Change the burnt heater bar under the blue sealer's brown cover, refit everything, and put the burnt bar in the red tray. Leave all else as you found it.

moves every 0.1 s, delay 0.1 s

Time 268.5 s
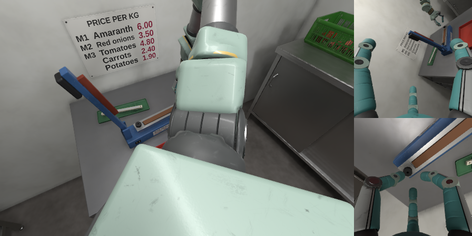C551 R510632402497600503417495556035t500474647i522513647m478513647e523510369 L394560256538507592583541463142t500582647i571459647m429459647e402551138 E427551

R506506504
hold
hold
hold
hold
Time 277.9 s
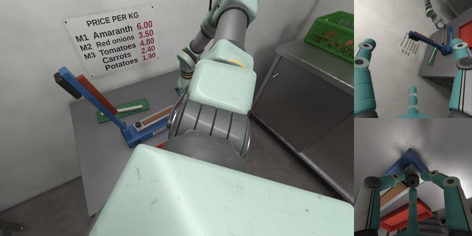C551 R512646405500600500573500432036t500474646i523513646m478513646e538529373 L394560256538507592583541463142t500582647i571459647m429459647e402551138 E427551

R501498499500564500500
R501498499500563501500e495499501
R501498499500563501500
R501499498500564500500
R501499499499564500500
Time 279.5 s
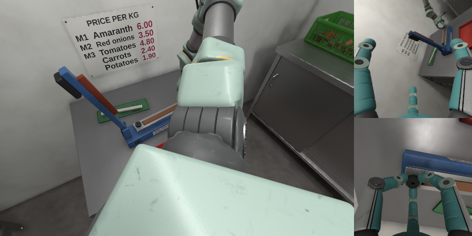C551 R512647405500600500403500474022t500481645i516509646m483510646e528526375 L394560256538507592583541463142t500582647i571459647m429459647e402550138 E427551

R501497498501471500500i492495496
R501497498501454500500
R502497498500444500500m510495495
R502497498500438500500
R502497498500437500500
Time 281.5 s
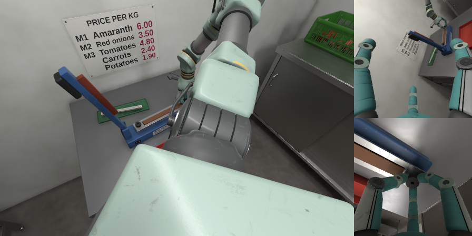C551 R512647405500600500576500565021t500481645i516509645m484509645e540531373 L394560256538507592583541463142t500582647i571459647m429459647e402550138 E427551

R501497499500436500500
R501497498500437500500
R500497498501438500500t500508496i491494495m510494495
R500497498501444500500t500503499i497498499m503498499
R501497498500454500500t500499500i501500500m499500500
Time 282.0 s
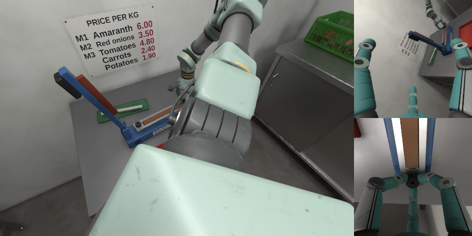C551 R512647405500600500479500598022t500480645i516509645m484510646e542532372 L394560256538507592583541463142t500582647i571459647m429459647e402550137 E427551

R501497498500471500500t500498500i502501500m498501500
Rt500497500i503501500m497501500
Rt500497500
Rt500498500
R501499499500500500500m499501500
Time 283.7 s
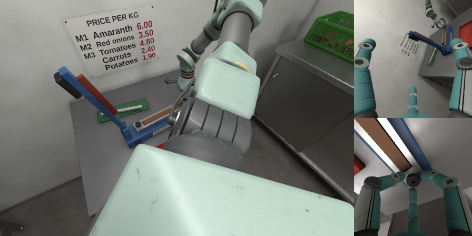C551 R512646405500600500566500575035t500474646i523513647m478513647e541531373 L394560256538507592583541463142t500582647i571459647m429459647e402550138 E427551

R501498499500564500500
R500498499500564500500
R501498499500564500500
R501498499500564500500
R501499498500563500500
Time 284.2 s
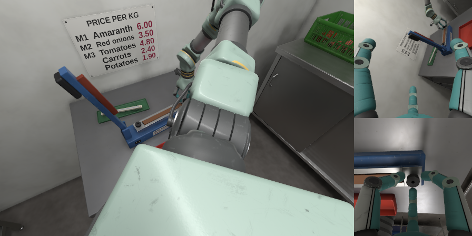C551 R512646405500600500599500484035t500474646i523513647m478513647e539530373 L394560256538507592583541463142t500582647i571459647m429459647e402550138 E427551

R501499498500563500500
R501498499500563500500e496499501
R500498499500564500500
R501498499500564500500
R501498499500564500500
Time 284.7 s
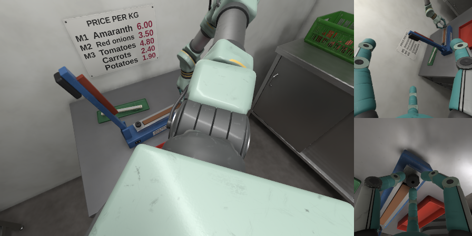C551 R512646405500600500540500409035t500474646i523513647m478513647e536529373 L394560256538507592583541463142t500582647i571459647m429459647e402550138 E427551

R501498499500563500500
R501499498500563500500
R501499499500563500500
R501499499500564500500
R501499499500563500500t500504500i496498500m504498500
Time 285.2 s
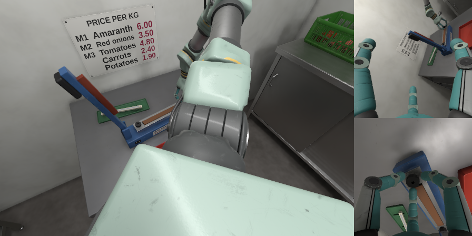C551 R512646405500600500445500416035t500474646i523513647m478513647e532527374 L394560256538507592583541463142t500582647i571459647m429459647e402550138 E427551

R501500499500556500500t500505500i495497500m505497500e491500502
R501500498500546500500t500505500i495497500m505497500
R500500499500528501500t500505500i495497500m504498500
R501499499500513500500t500503499i495497498m505497498
Rt500507497i490495495m510494495
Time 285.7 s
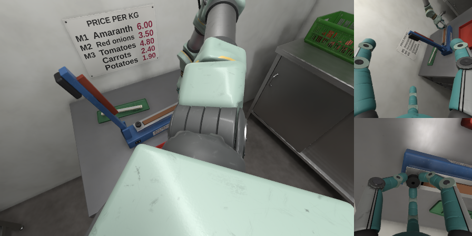C551 R512647405500600500404500473024t500480647i518510647m482510647e529526375 L394560256538507592583541463142t500582647i571459647m429459647e402550138 E427551

Rt500507496i490495494m510493494
Rm509494495
R501498498500498500500i490495495m510494495
R501498498500486500500t500507497i489494495m510494495
R501498498500470501500
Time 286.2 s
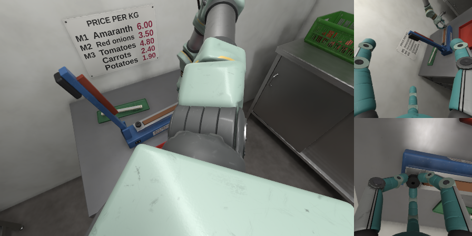C551 R512647405500600500404500473022t500481646i517509646m484510646e529527374 L394560256538507592583541463142t500582647i571459647m429459647e402551138 E427551

R501498498500454501500t500508497m511494495
R501497499501444500500m512494494
R501497499501439500500i489493494
R501498499501437500500t500509496i487492493m514493493
R501498499500436500500t500511495i486491492m516492492
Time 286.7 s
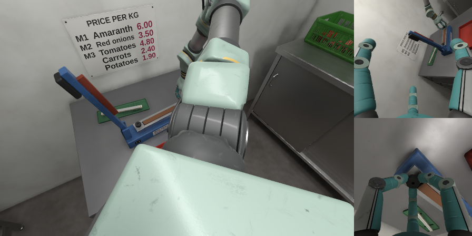C551 R512647405500600500442500419022t500481646i516510646m483509646e533528374 L394560256538507592583541463142t500582647i571459647m429459647e402551138 E427551

R501497499501436500500
R501497499501436500500
R501497499501437500500
R501498500500437500500
R501497500500436500500
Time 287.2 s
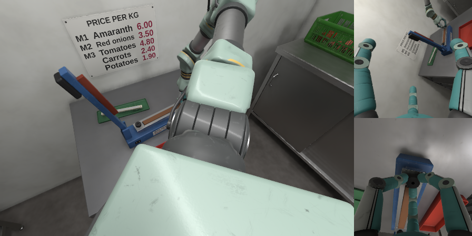C551 R512647405500600500537500407021t500481646i516509646m484509646e537529373 L394560256538507592583541463142t500582647i571459647m429459647e402551138 E427551

R501497500501436500500
R501497500501436500500
R500497500501436500500
R500497500501436500500
R500497500501437500500
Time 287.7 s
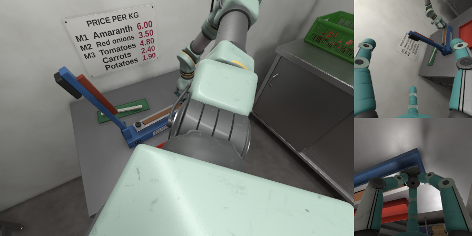C551 R512647405500600500598500481021t500481646i516509646m483509646e539531373 L394560256538507592583541463142t500582647i571459647m429459647e402551138 E427551

R500497499500437500500
R500497499500436500500
R500497499500436500500
R500497499501436501500
R500497499501436501500
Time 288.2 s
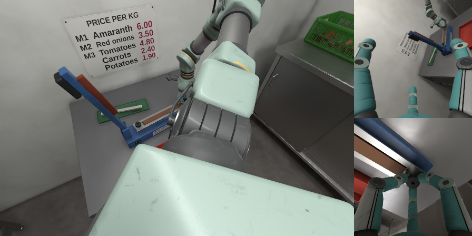C551 R512647405500600500561500579021t500481646i516509646m483509646e541532373 L394560256538507592583541463142t500582647i571459647m429459647e402551138 E427551

R500497499500436500500
R500497499500438500500t500508496i490493494m512494494
R500497499500444500500t500503499i496498498m504498498
R500497498501454500500t500499500i501500500m499500500
R500498498501471500500t500498500i502501500m498501500
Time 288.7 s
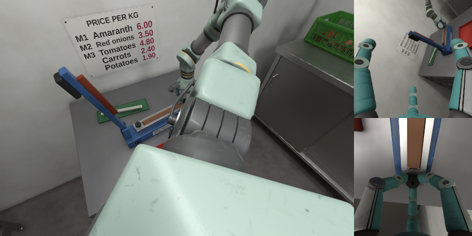C551 R512647405500600500479500598022t500481646i516509646m483509646e542533373 L394560256538507592583541463142t500582647i571459647m429459647e402551138 E427551

Rt500497500i503502500m498502500
Rt500497500i504502500m498503500
hold
R501499499499500500500m498502500
Rt500498500i502501500m498501500
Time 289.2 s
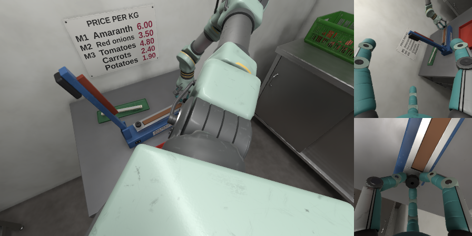C551 R511647405500600500455500589031t500476646i520512646m479512647e542533373 L394560256538507592583541463142t500582647i571459647m429459647e402551138 E427551

R501498499
hold
R501498498501502500500
R501497498501514500500
R502496498500529500500
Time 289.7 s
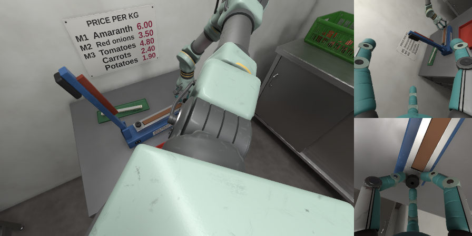C551 R511647405500600500455500589035t500475646i522513646m478513647e542533373 L394560256538507592583541463142t500582647i571459647m429459647e402551138 E427551

R502496499500546500500
R501497499500556500500
R500498499500561500500e498501501
R500498499500563501500
R501498499500564501500
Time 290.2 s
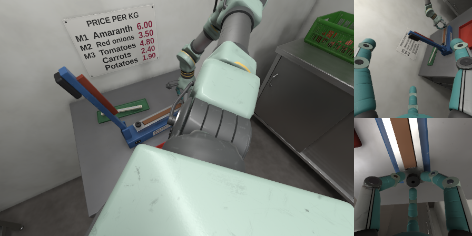C551 R512646405500600500531500595035t500475646i522513646m478513647e541531373 L394560256538507592583541463142t500582647i571459647m429459647e402551138 E427551

R501498499500564500500
R501498498500563500500
R501499498500563500500
R501499498500563500500
R501498499500564500500
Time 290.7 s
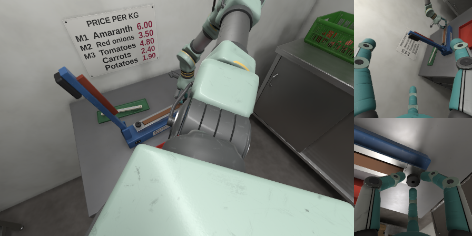C551 R512646405500600500594500535035t500475646i522513646m478513647e540530373 L394560256538507592583541463142t500582647i571459647m429459647e402551138 E427551

R501498500500564500500
R501498499500564501500e497500501
R501498499500563500500
R501498499500563500500
R501498499500563500500
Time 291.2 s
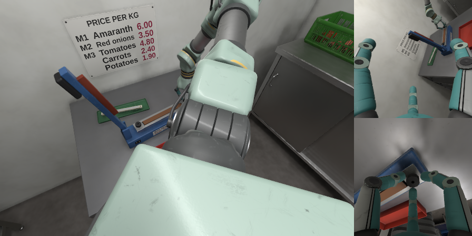C551 R512646405500600500580500440035t500475646i522513646m478513647e538529373 L394560256538507592583541463142t500582647i571459647m429459647e402551138 E427551

R500499499500564500500
R500498498500564500500
R500498498500563500500
R501498498500563500500
R501499499500563500500
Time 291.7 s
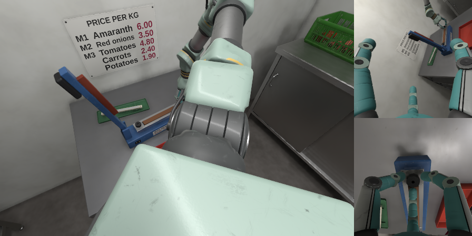C551 R512646405500600500493500400035t500475646i522513646m478513647e534528374 L394560256538507592583541463142t500582647i571459647m429459647e402551138 E427551

R501499499500564501500
R501500499500562501500t500503501i497498501m504498500e491499502
R501500499500556500500t500504501m505498500
R501500499500546500500t500504500i496498500m505498500
R501500499500529500500t500503500m502499500
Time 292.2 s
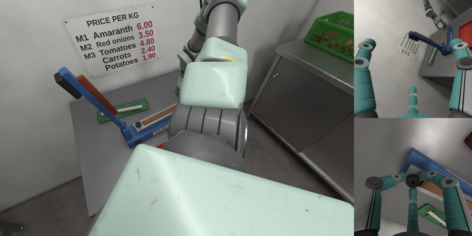C551 R512647405500600500414500450030t500477647i520512647m480511647e530526374 L394560256538507592583541463142t500582647i571459647m429459647e402551138 E427551

Rt500505498i494496497m505497497
Rt500509497i489494495m510493495
Rt500509496i489493495m511493494
hold
R501497498500497500500t500510495i488493494m512493494
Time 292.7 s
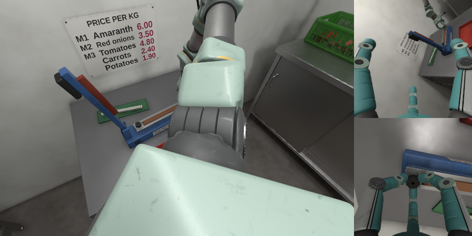C551 R512647405500600500404500473022t500481646i516510646m483510646e528526375 L394561256538507592583541463142t500582647i571459647m429459647e402551138 E427551

R501497498500486500500t500511495i486492493m514492493
R501497498500471500500i486491492m515491492
R501497498500455500500t500512495i486491492
R501497498501444500500
R501497498501439500500m516493492
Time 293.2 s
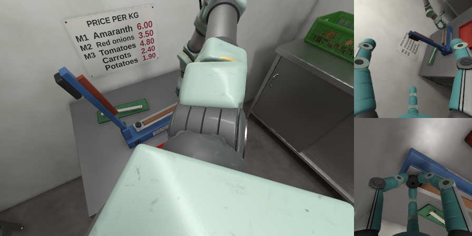C551 R512647405500600500428500431021t500481646i515510646m483509646e531527374 L394561256538507592583541463142t500582647i571459647m429459647e402551137 E427551

R501497498501437500500t500513494i485490491m518492491
R501497499500437500500t500515493i483489490m519491490
R502497499500437500500t500516492i481488488m521490488
R502497499500437500500
R501497499501436500500i482488489m520490489
